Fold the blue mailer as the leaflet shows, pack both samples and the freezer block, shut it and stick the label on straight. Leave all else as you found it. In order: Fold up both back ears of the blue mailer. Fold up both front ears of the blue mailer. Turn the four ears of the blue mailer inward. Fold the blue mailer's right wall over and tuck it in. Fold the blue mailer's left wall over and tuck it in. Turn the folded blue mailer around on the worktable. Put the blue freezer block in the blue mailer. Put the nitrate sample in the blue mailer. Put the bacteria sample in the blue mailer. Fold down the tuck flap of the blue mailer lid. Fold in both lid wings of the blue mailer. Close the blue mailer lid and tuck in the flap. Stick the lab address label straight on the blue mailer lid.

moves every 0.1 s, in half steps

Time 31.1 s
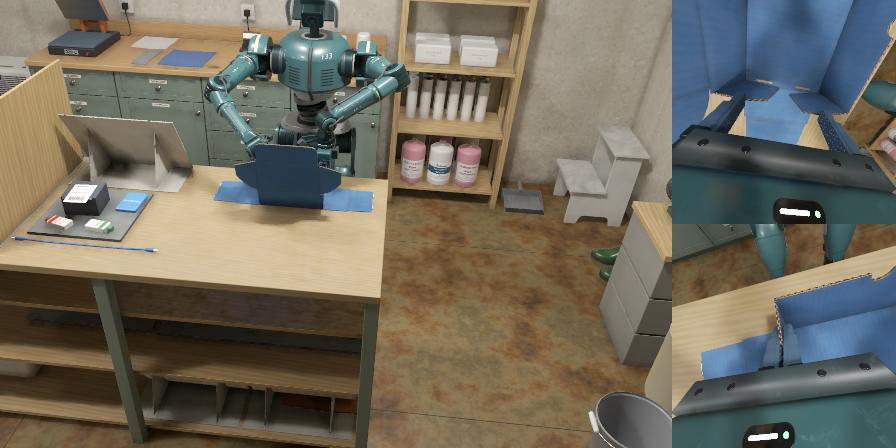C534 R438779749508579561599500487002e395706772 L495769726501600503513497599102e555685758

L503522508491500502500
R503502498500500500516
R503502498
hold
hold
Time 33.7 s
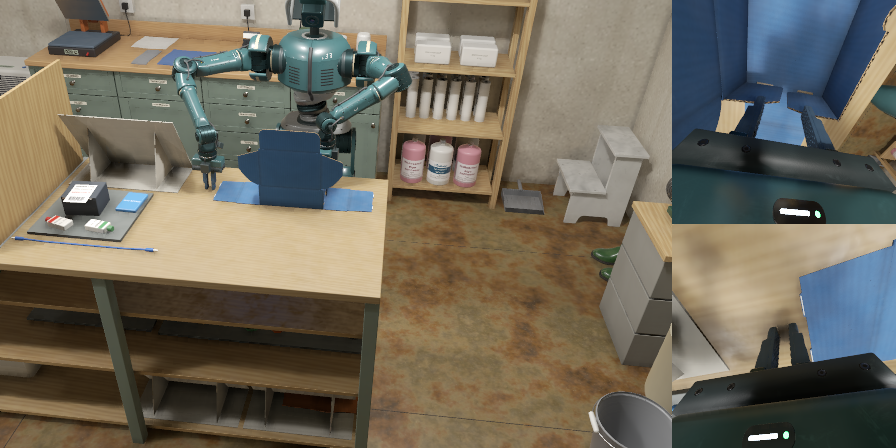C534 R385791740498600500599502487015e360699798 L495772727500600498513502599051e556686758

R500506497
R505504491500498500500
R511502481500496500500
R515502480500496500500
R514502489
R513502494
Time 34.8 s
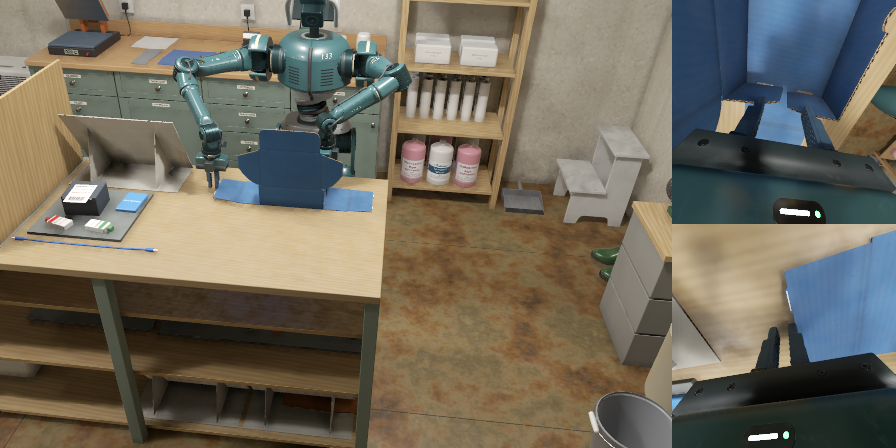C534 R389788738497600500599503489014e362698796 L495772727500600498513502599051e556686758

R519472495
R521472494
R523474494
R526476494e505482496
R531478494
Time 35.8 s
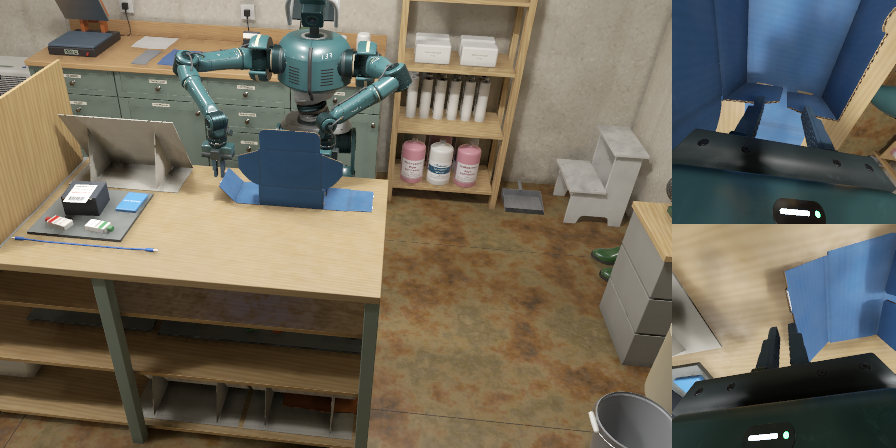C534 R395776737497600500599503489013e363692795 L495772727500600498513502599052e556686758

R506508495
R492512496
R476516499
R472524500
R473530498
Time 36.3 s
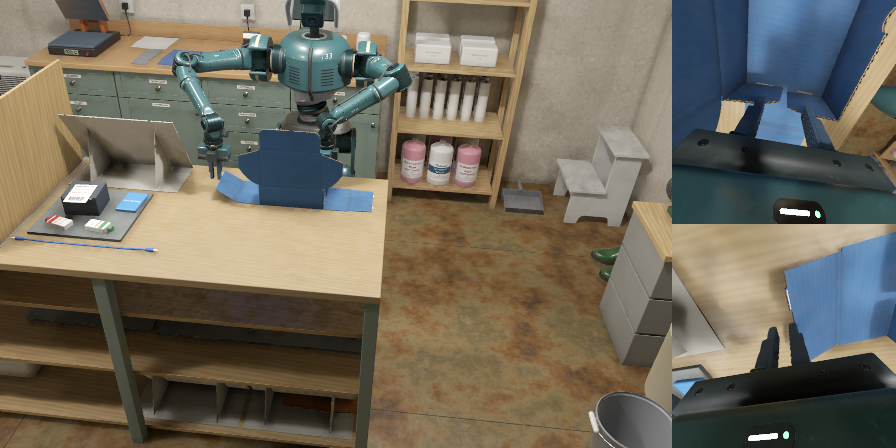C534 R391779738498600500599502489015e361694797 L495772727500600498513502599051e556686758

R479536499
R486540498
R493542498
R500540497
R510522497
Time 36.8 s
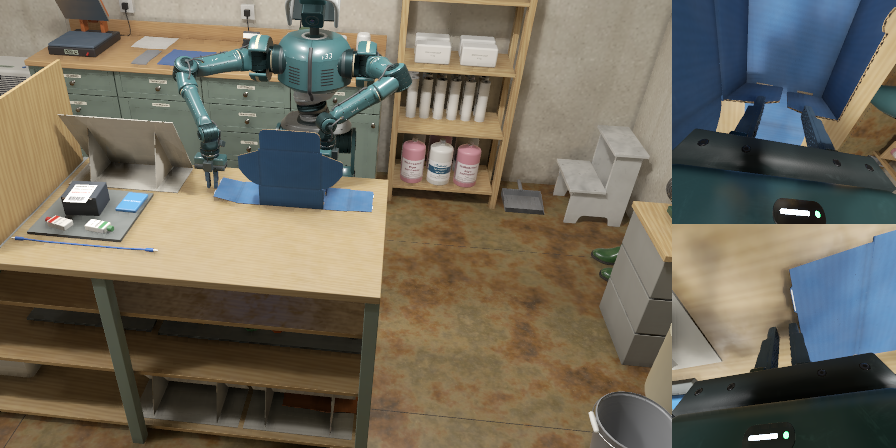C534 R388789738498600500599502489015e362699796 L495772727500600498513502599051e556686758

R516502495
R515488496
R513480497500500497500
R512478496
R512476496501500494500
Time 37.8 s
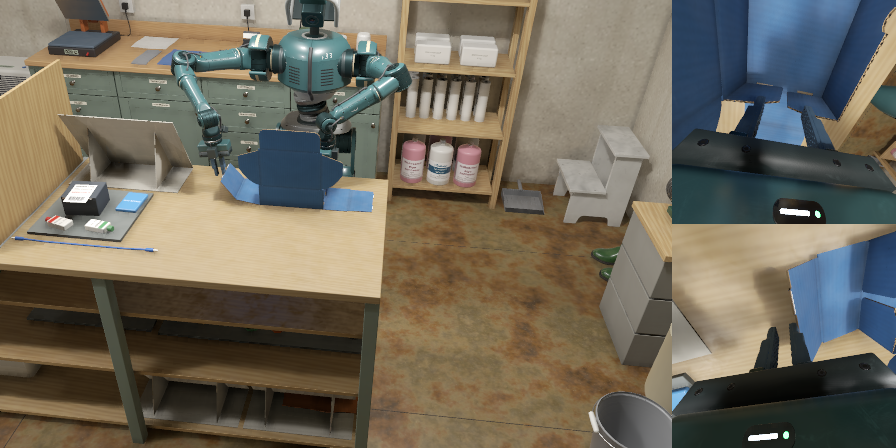C534 R398773737515599498598485489019e359694800 L495772727500600498513502599051e556686758

R549454491495500465511
R549464491490500475500
R545476492483498485514
R544482491483498491500
R544484491482500494514
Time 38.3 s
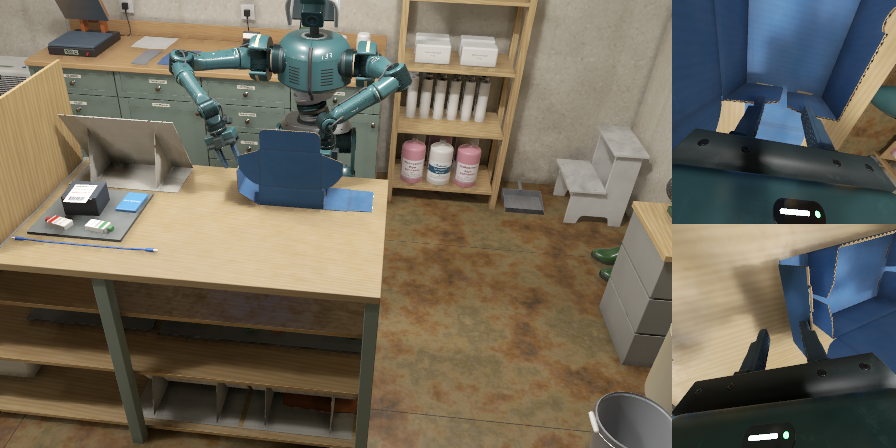C534 R410763735534593487593465493042e356694804 L495772727500600498513502599051e556686758

R545488490480500498500
R545492490483500501513
R548498490488500502500e512486483
R549502491491500502513
R549508491494500502500
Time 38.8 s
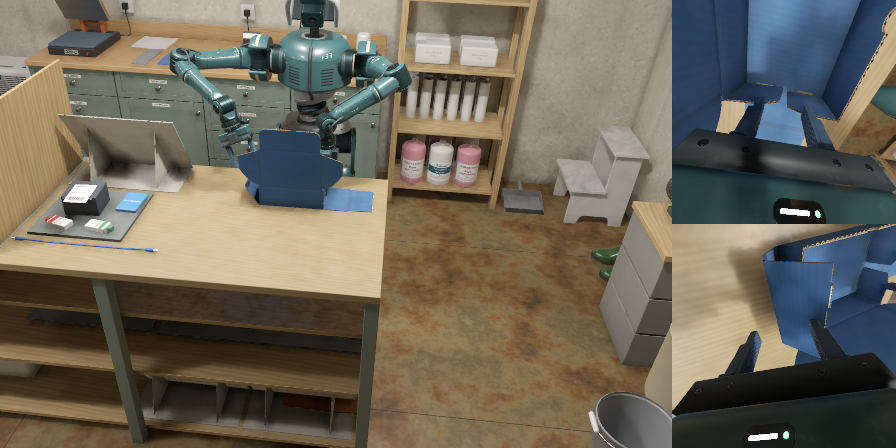C534 R423761733534590473593464498072e358692802 L495772727500600498513502599051e556686758

R549512491497498500514
R551518490
R551522490500500500500
R537526491
R519526495
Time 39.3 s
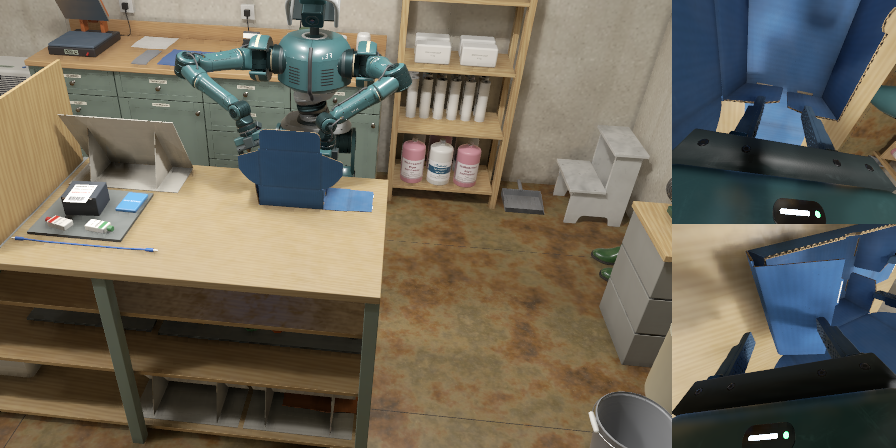C534 R436765731534589472593464499086e365693793 L495772727500600498513502599051e556686758

R508518497
hold
hold
hold
R506514498500500503497
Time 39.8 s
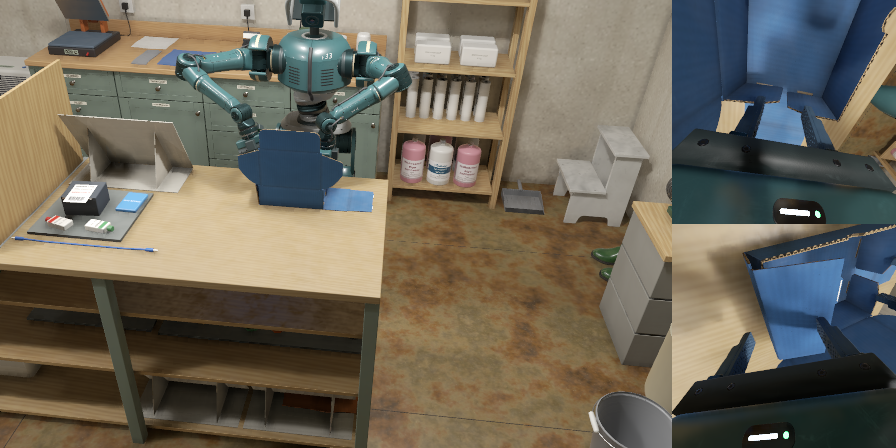C534 R437767731535589472593464499086e365693792 L495772727500600498513502599051e556686758

R513526497501500504489
R516530498502502509500
R515528496503504513492
R512526498502504519500
R507524499502506522495e542484466
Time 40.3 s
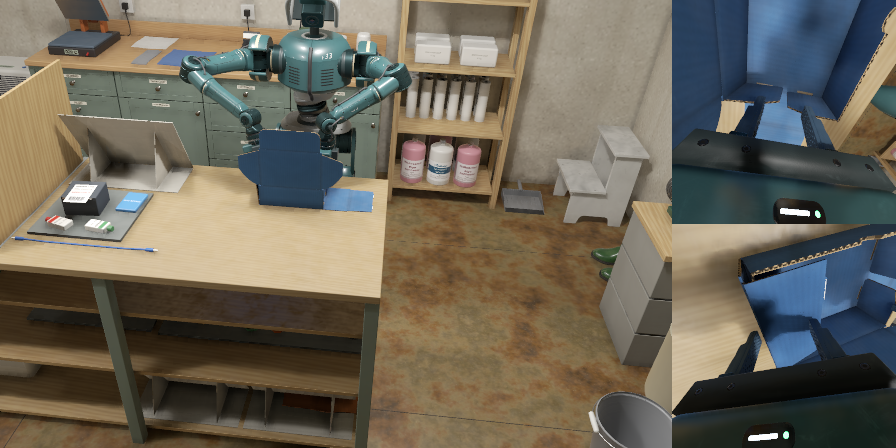C534 R441773731525593472596473497068e371694786 L495772727500600498513502599051e556686758

R506526501503506523500e542488466
R503530500503506526494e547496466
R500534500503506523500
R497534500502504519492
R493532498504504515500
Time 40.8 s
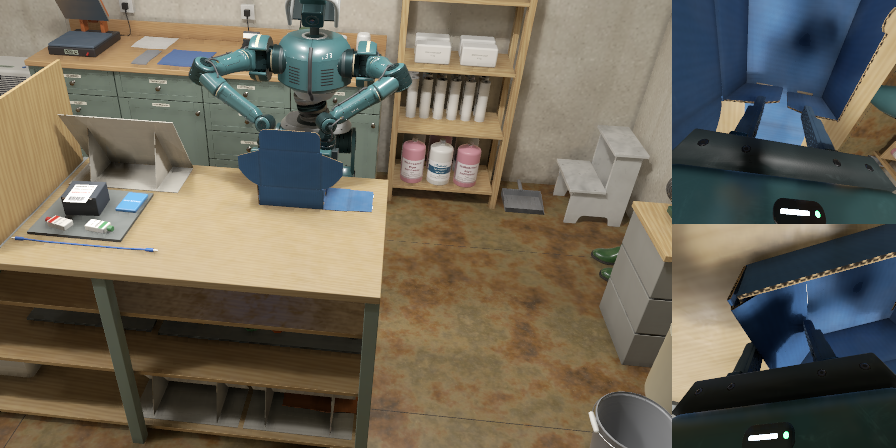C534 R441780732503596473599494491049e382692778 L495772727500600498513502599051e556686758

R494532499503502510489
R490530497501502507500
R492530499501500504486
R487524500
R489518499502500499490 L504526502504500499508
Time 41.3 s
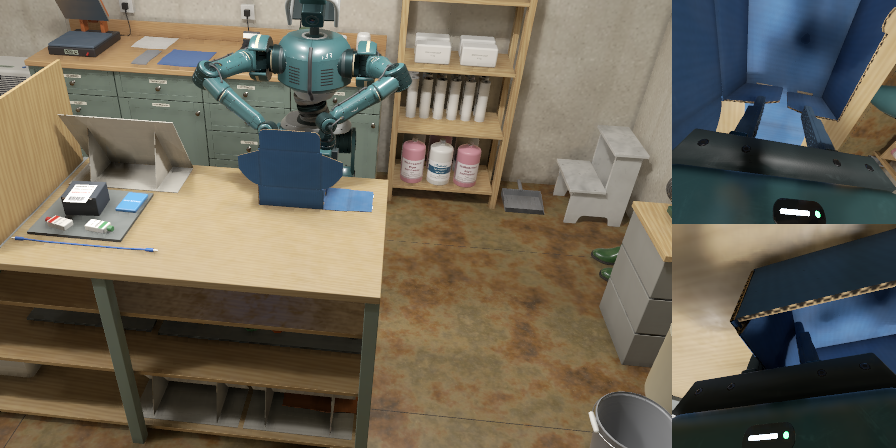C534 R439787732497596474599501489028e385695777 L495772727500600498513502599051e556686758

R485514494502500499488 L504524502
R487510490500500500486 L504522502
R490506490 L506520501
L506516501
R497504492500502500497
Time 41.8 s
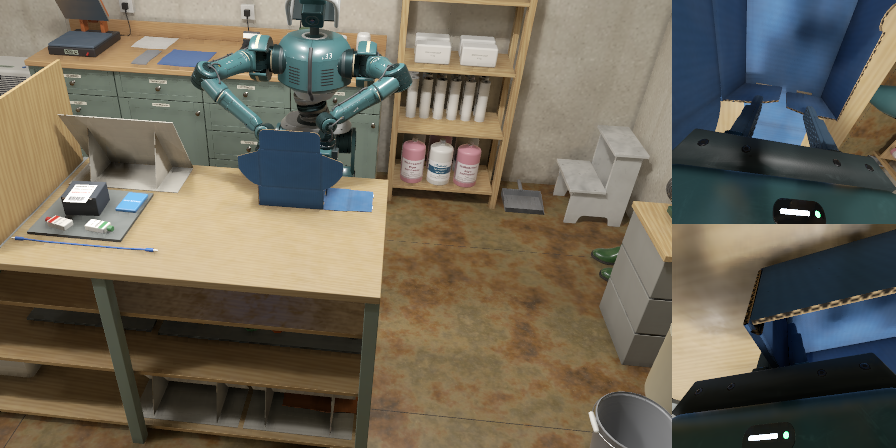C534 R436788732497597474599500490011e383696777 L495771727500600498514502599058e556686758

R498506494500502500497
R499512493496500501500
R498520491493500501500
R498526491493500501500
R498532491493500501500
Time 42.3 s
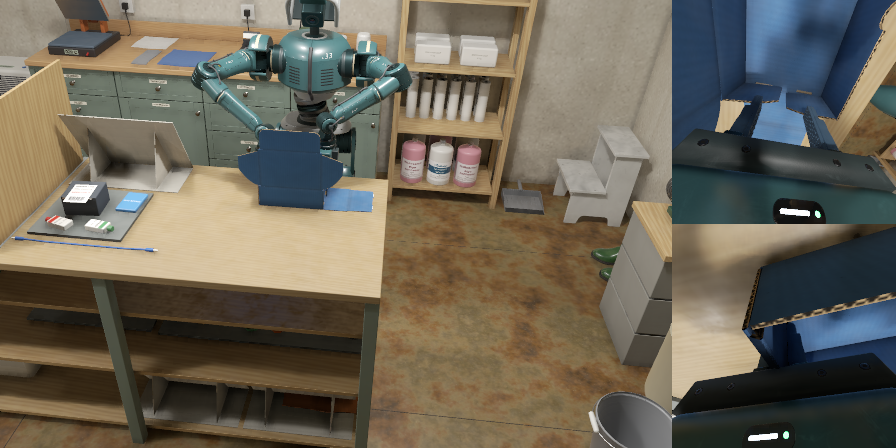C534 R436788731496596472599501489010e383696777 L495771727500600498514502599058e556686758

R498534491
R499536493497500500516
R498534494497500505500
R495534494497500510500
R495534494497500512500
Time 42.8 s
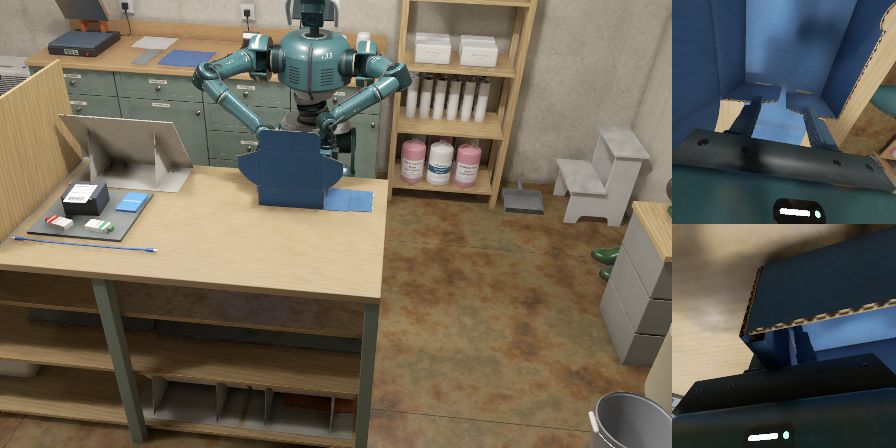C534 R436789731494595471599503489026e384697777 L495771727500600498513502599059e556686758

R497534492496500514500
hold
hold
R501536494
R501534494498502504492
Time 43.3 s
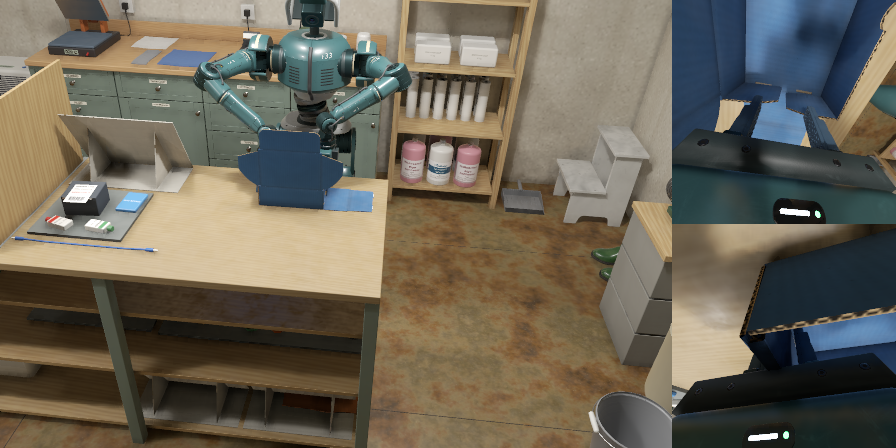C534 R435789731490595470599507490026e386696776 L495771727500600498513502599059e556686758

R503524498502502496500
R507510499506502488476
R504506499505502491500
R501504494 L504512499502500499460
R501504494497502500500 L514484499502508499460
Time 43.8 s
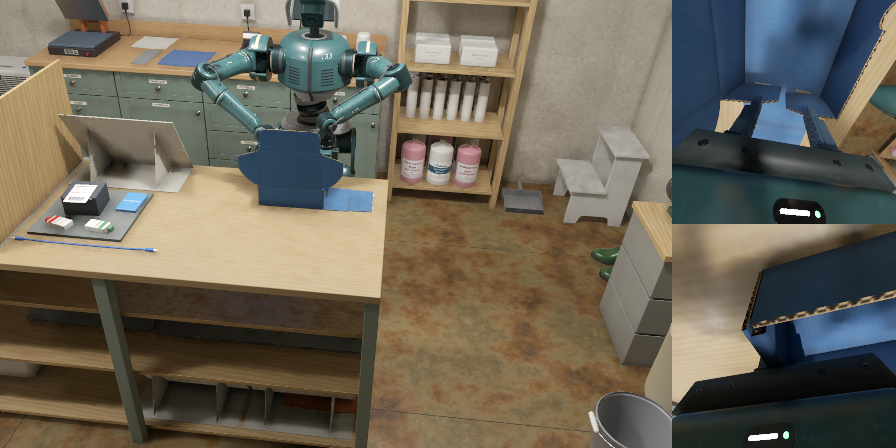C534 R436789732497597475599500490009e383697777 L495771727500600499514501599058e556686758

L531454501502520499460
L557454504500540500465e554474523
L585480507502562499500e570486531
L599502503502572499500
L600514497500574497500
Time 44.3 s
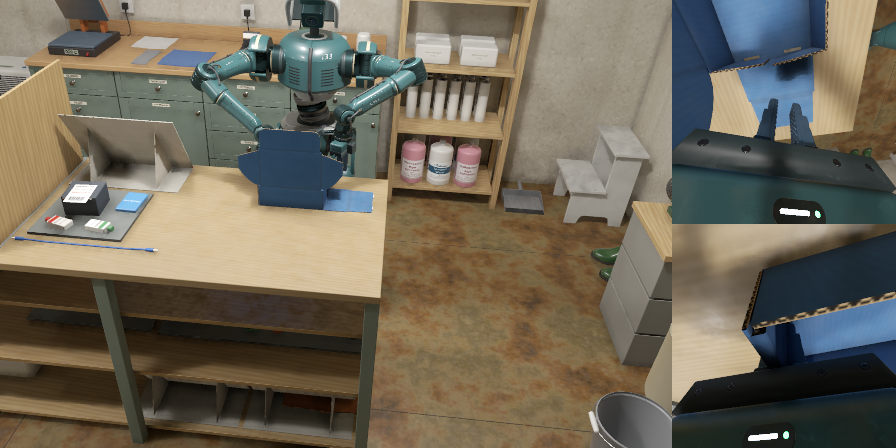C534 R436789731497597475599500489009e383697777 L513764728500600500555500584015e572682765

L592526494500574497500
L583538488502574499500e550524527
L578548482500576500500e537526521
L577556478499576498500e528530516
L574560477500574497500e524534514
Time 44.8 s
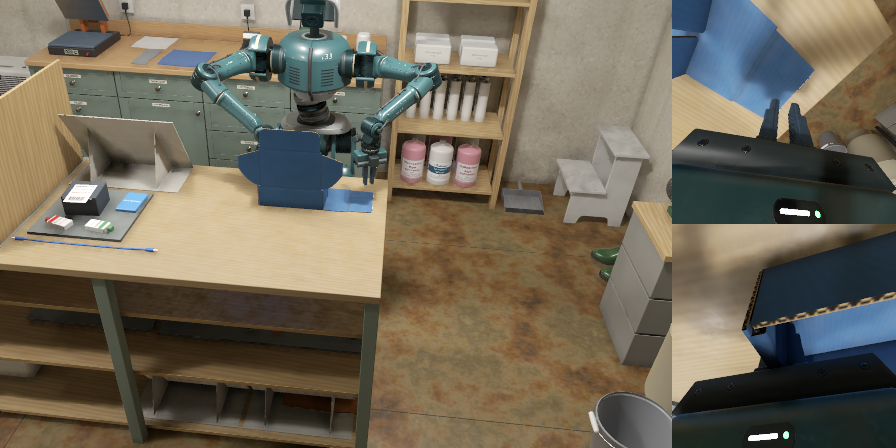C534 R436789731497597475599500489009e383697777 L536775725501600500596499527015e585690772

L567558478500572497500e515530509
Re502498499 L549560484499550498500
L527560492500524500500
L509548495
L502532499
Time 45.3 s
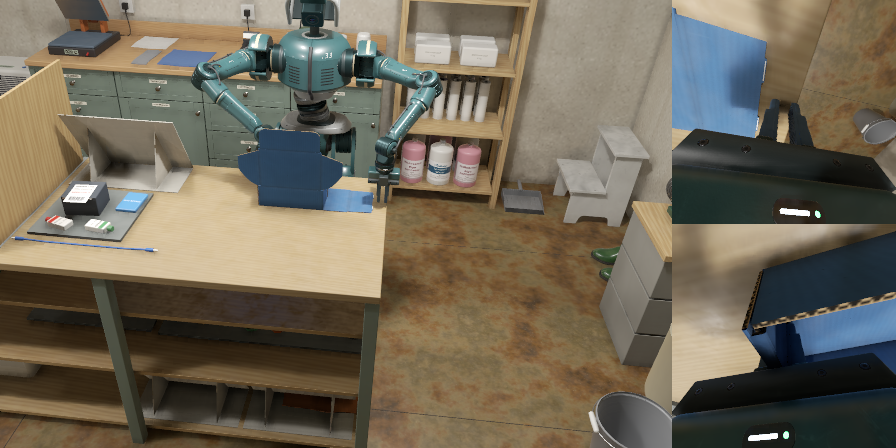C534 R436789731497597475599500489009e384696777 L548790721501600500599499489015e586697772

L499514498
hold
hold
L492504496
L485502494
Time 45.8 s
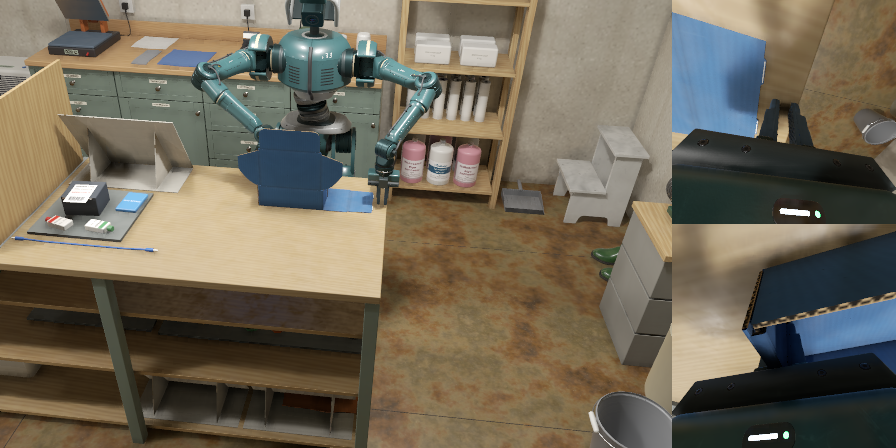C534 R436789731497597475599500489009e384696777 L547791721501600500599499489014e585698772

L481502492
L482502496
L484502500
L486500501
L488490502
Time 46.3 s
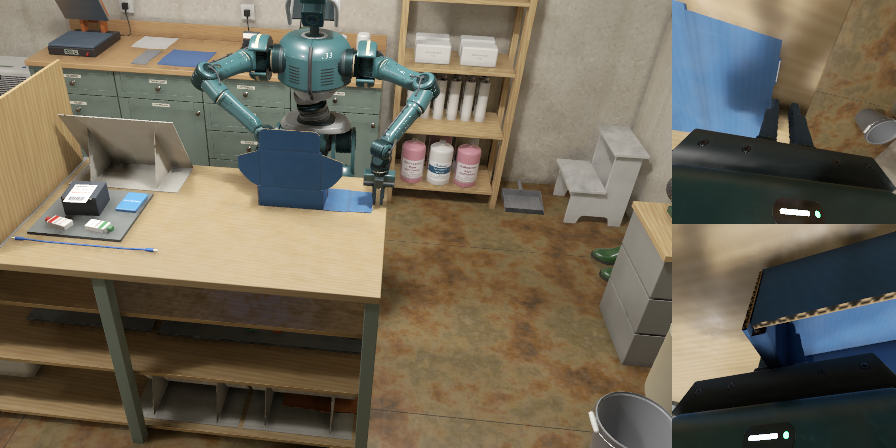C534 R436789731497597475599500489009e384696777 L543791721501600500599499489014e583698770

L493476501
L488470502
L486470501
L483472501
L481472502
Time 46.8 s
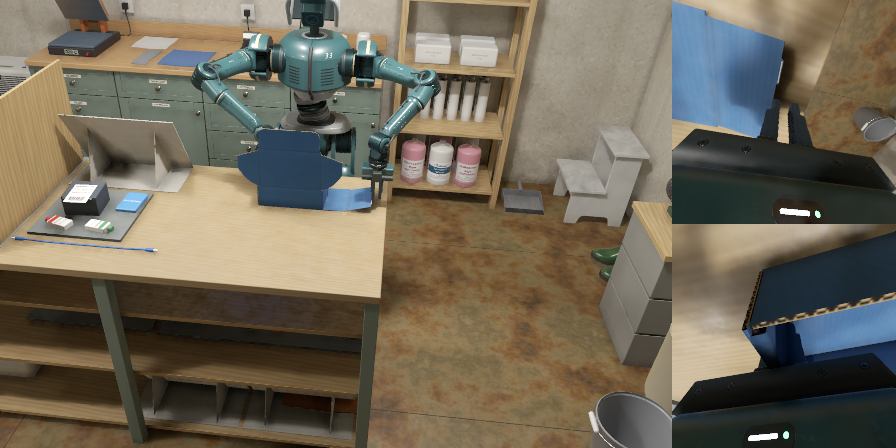C534 R436789731496597475599501489009e384696777 L542785721502600499599498490013e584695771

L477472503
L475474504
L472476504
L472482504
L480490503
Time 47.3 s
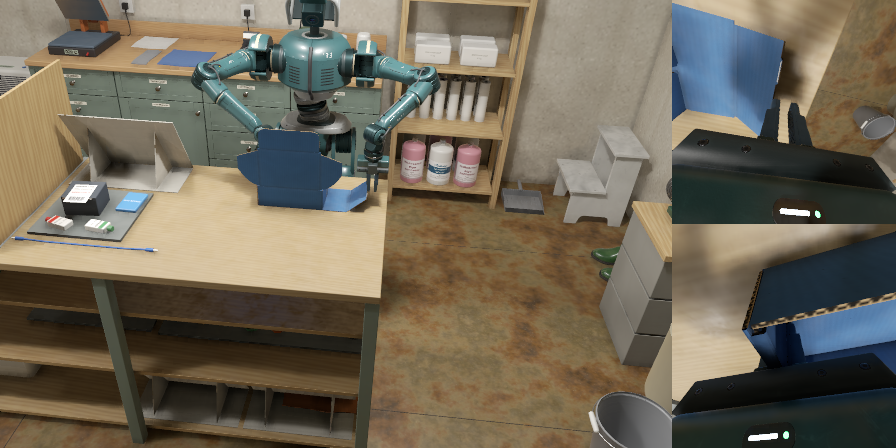C534 R435789731496597475599501489009e384696777 L537777721502600499599498490013e583692770

hold
hold
hold
L510508500
L526514497
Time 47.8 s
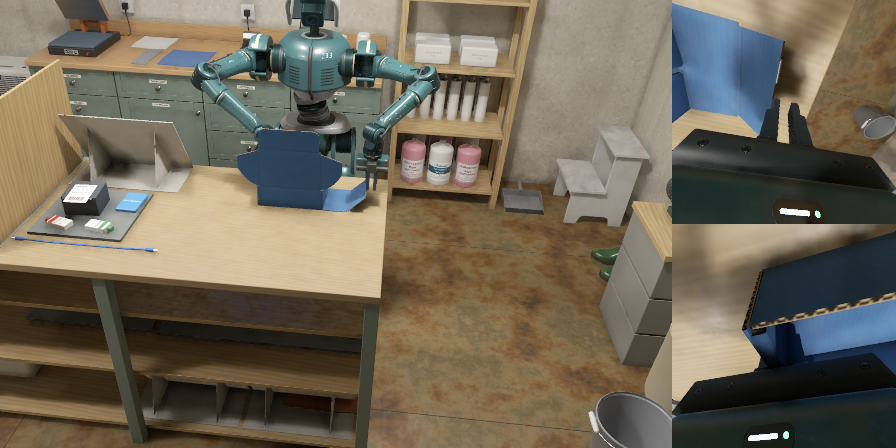C534 R435789731496597475599501489009e383696777 L537777721502600499599498489014e584692771

L533522497
L528528496
L523534497500500500500
L516538498e499514498
L507542499e492512493
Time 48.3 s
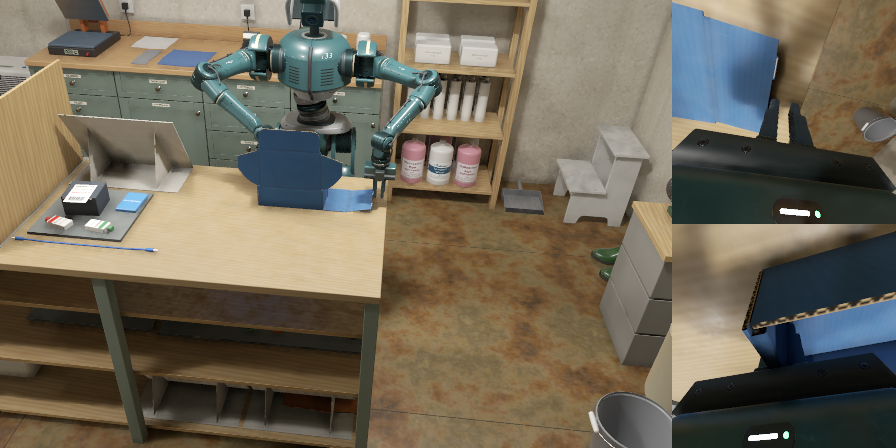C534 R436789731497597475599501489009e383696777 L544785721501600500599499489015e586696772

L497538500
L490520500
L486500501
L486486501
L490478500500500503500
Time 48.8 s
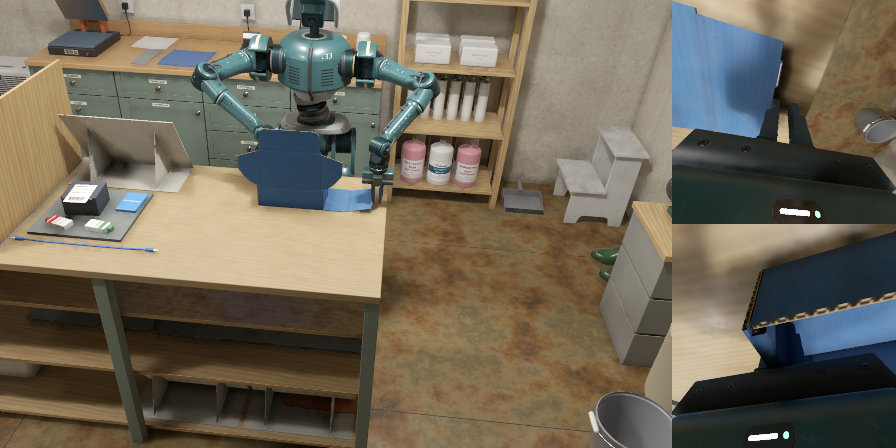C534 R436789731497597475599501489009e383697777 L542789721502600499599498490014e584697770

L490478500
L490476500501502504500
L483462501502502509500
L474448503501500514500
L465444505502500522500
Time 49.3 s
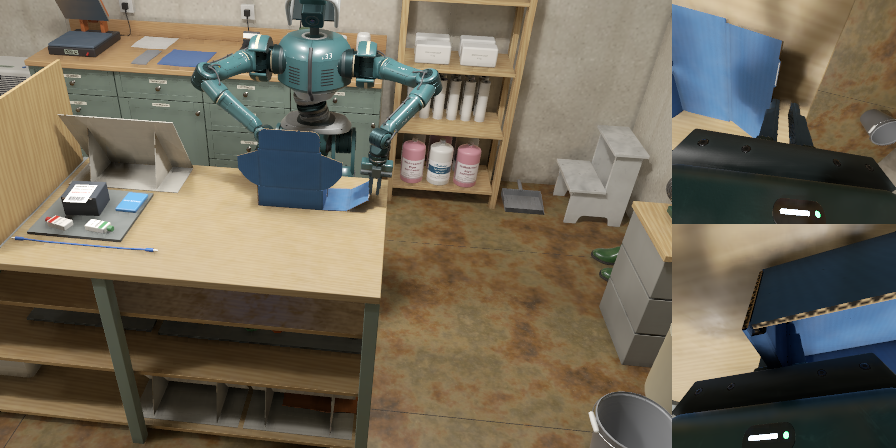C534 R436789731497597475599501489009e383697777 L539780721495600500599505489014e586694773

L458444505504500528506e515486516
Re500500500 L454448506503500533500
L450454504502500534515
L453464504497502528500
L457476504489502519513
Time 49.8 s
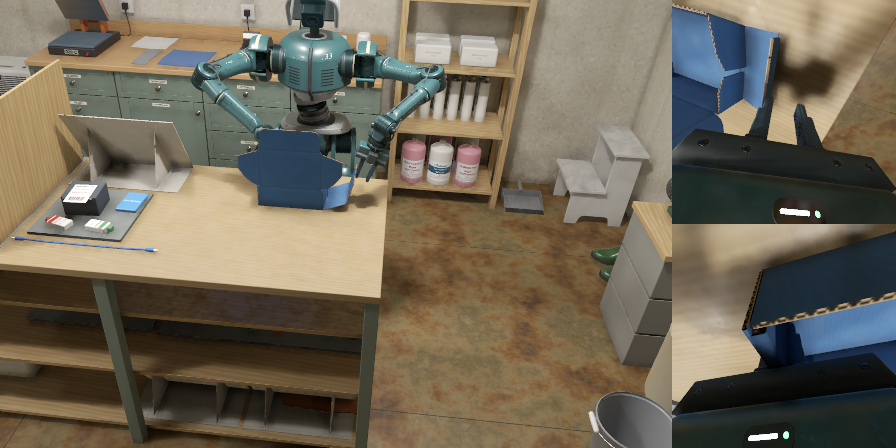C534 R436789731497597475599501489009e384696777 L526766723468595501594532489030e590693777

L456480502484500512500
L456482502482500509514
L456486502481500505500
L453490502482500504514
L451494503487502503500
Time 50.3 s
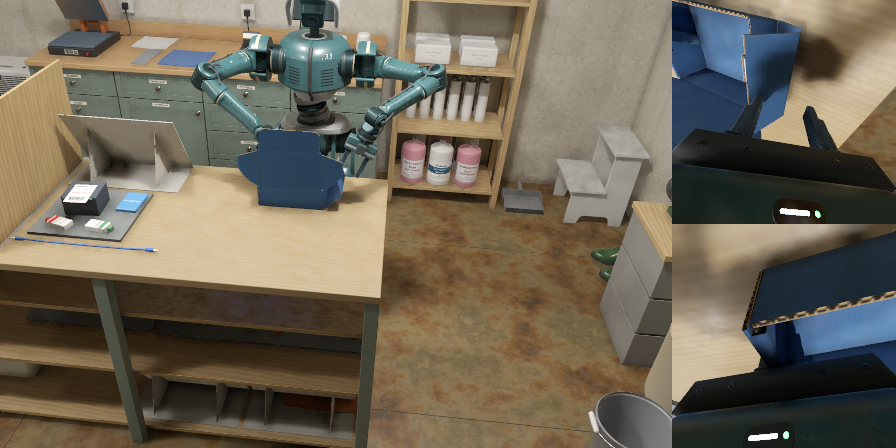C534 R436789731497597475599501489009e384696777 L514761723460591485591537483062e591692777

L451500503490502500513
L451506503494500499500
L450510504497500500513
L447516504e465496472
L448522505e462494471
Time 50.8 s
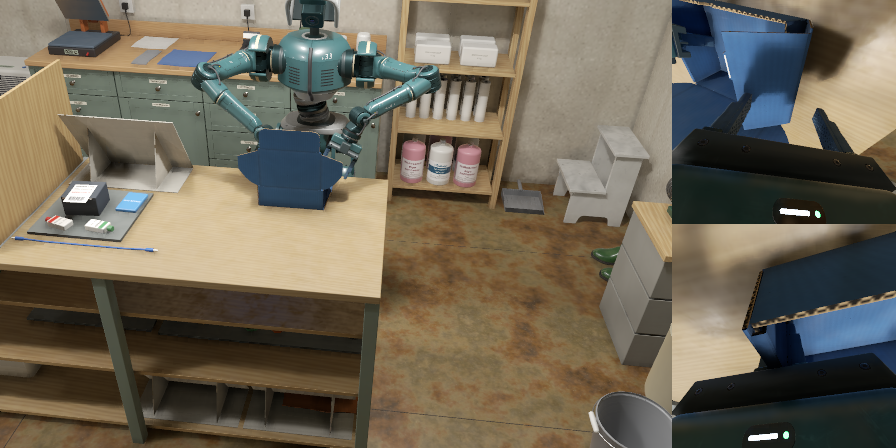C534 R436789731497597475599501489009e384696777 L500763724460589480591537481086e583691771

L464524503
L481524502
L493516501
hold
hold
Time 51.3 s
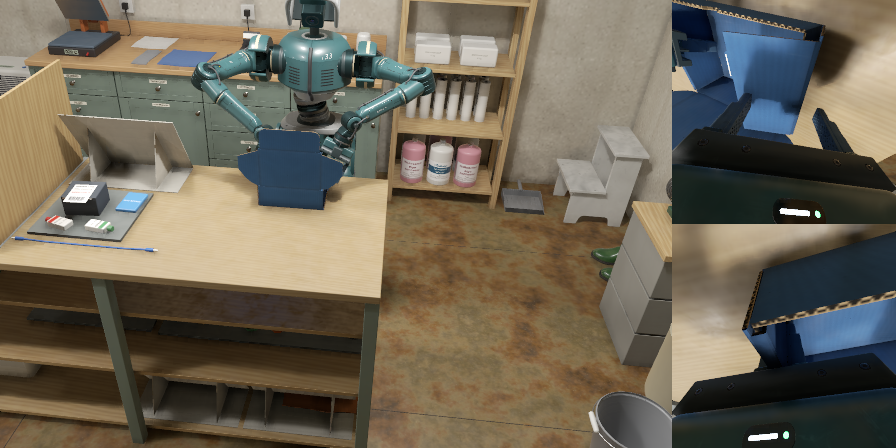C534 R436789731497597475599501489009e384696777 L494767725460589480591537480086e579692767

L494514499499500498497
L488524502499498496490
L484528502500498490500
L485526504499498486492
L488524504499496483500
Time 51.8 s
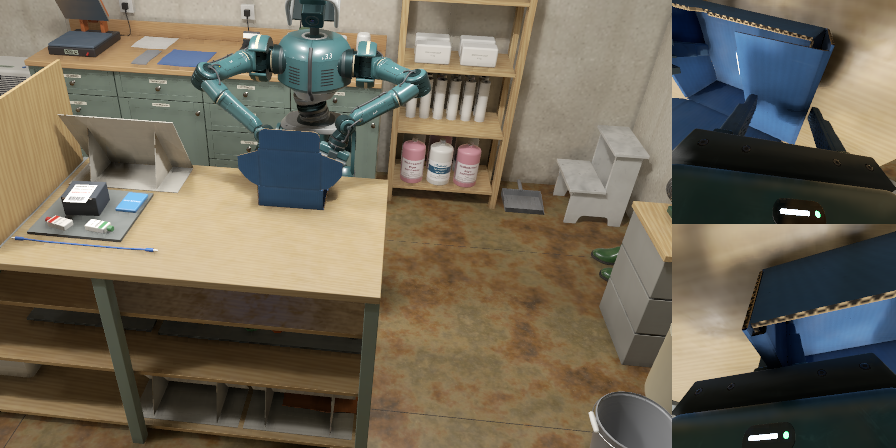C534 R436789731497597475599501489009e384696777 L492772725466592479593531481068e573692764

L491522505497494480495
L495524504496494475500
L500530503499494476494
L501532502498494478500
L503534500498496481491
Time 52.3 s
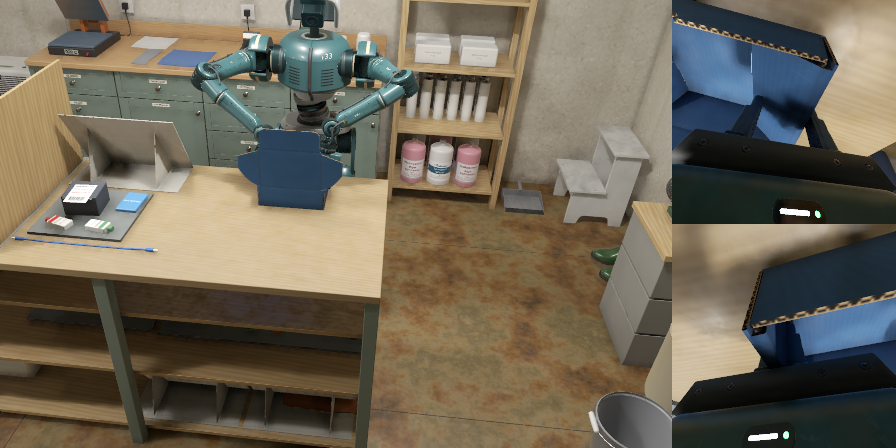C534 R436789731497597475599501489009e384696777 L491779726487596475599510487057e561692759

L506532501500496484500e466506489
L507530499500496490489e477506493
L510530497499498493500e486510496
L510528500499500496487
L512520498
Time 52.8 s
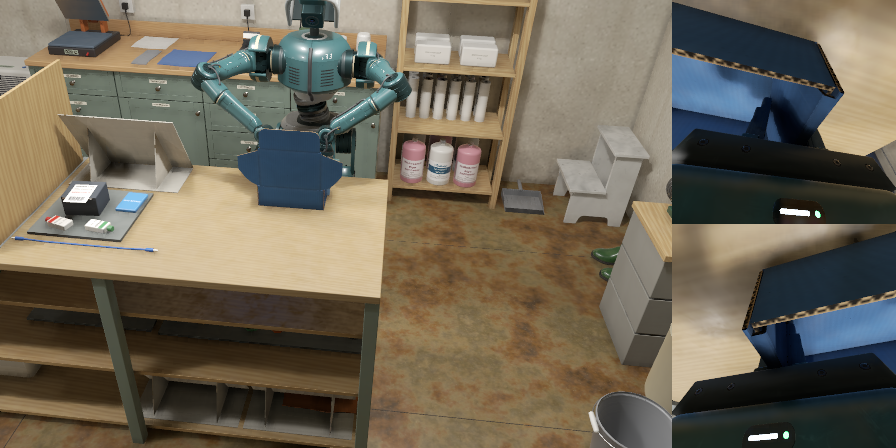C534 R436789731497597475599501489009e384696777 L493787726497596473599500489031e556694757

L510512497500500500490
L515512493502500499490
L517512489503500498490
L517514489502500496490
L514514492499500496490
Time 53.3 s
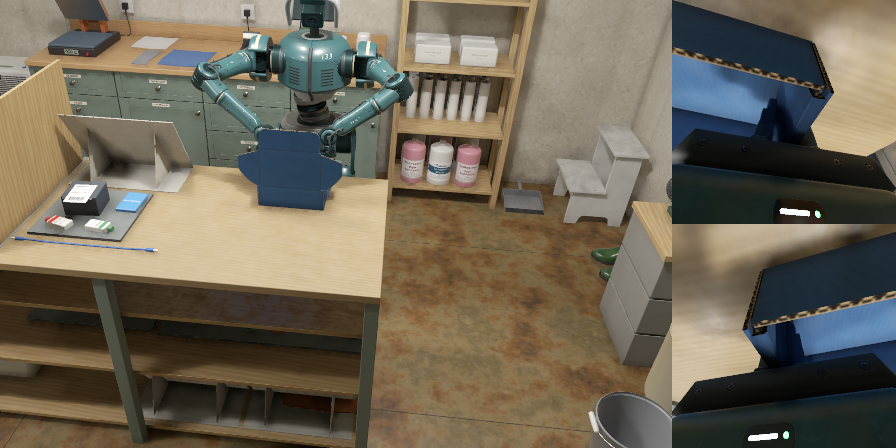C534 R436789731497597475599500488009e384697777 L494787725495597474599502489021e558694758

L511514494499500496490
L508516494499500496491
L507522492498500497500
L502526493494500499500
L502528493493498501500
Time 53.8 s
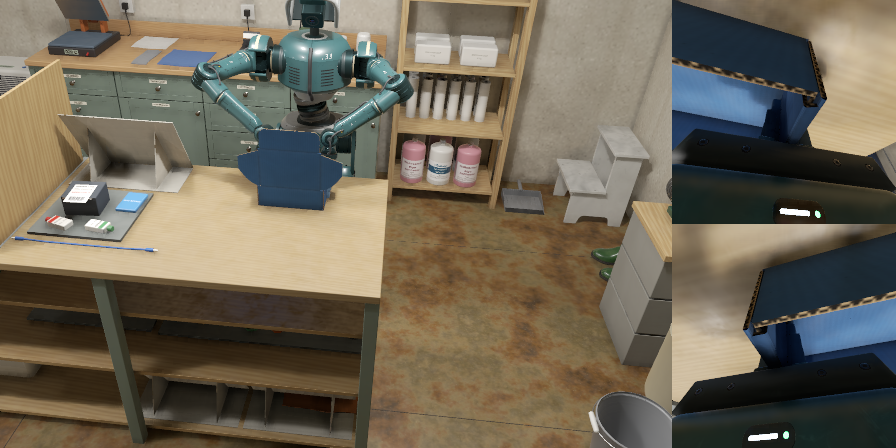C534 R436789731497597475599500489009e384697777 L495789724496596472599501489012e558695758

L502532493494498499500
L502532493494500499497
L503534495496500498515
L503534495495500494500
L506534495494500489500
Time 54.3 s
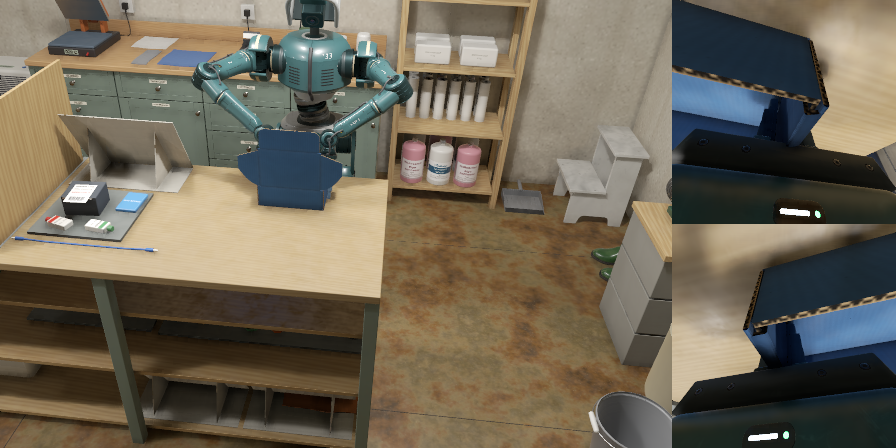C534 R436789731497597475599500488009e384697777 L495789724497595470599500489022e557696757

L508534494493500488500
L505536493493498488500
L503536495494498489500
hold
hold
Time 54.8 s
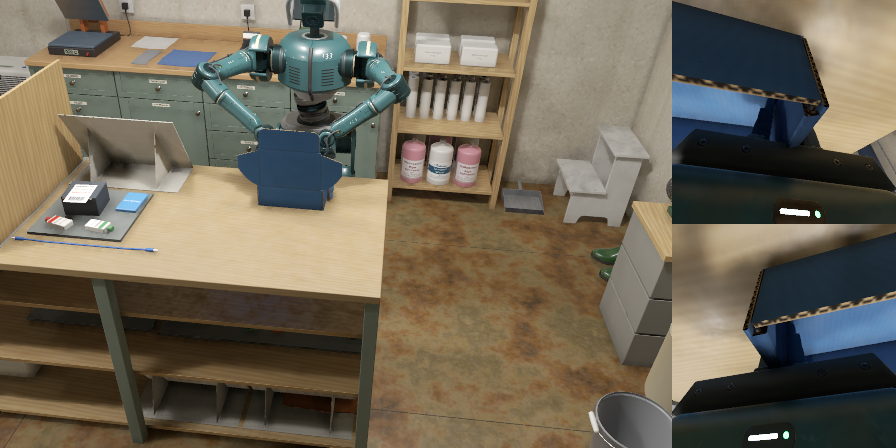C534 R436789731497597475599500488009e384697777 L497789724503595469599493488026e555695757

L497516500502498506488
L495500504510498513483
L497498500505498509500
hold
L500500497497500500497
